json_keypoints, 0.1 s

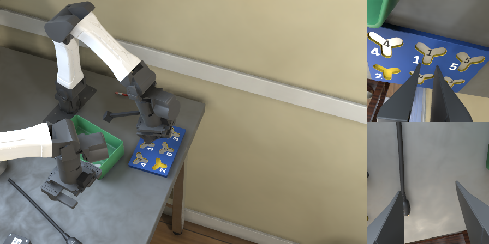R 273 3 928, -1 -3 -100, -1 100 -3, 75. L 355 299 861, 24 10 -97, -27 96 3, 21. Camera 937 -555 2262, -30 54 -79, 86 51 3
{"right": {"points": [274.6, 6.4, 1048.0, 273.5, -44.2, 929.3, 272.5, 50.8, 926.8]}, "left": {"points": [326.5, 287.3, 977.2, 349.5, 318.6, 861.8, 360.6, 279.3, 860.6]}}

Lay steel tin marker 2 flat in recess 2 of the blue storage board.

{"right": {"points": [274.4, 6.5, 1048.1, 273.3, -44.0, 929.3, 272.4, 50.9, 926.9]}, "left": {"points": [319.8, 271.0, 1000.9, 341.7, 304.8, 886.0, 357.1, 267.0, 885.1]}}
